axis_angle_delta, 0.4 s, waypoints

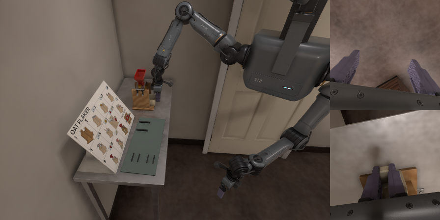R 217 -624 904, 0 -1 -100, 86 51 0, 17. L 461 -10 715, 2 -4 -100, -95 30 -3, 94. Base. Camera 1033 -8 1623, -64 -44 -63, -57 82 0

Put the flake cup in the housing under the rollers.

right position: 0.0 0.0 -0.1; gripper: 3.1
left position: 0.0 0.0 0.0
base: 0.0 0.0 0.0
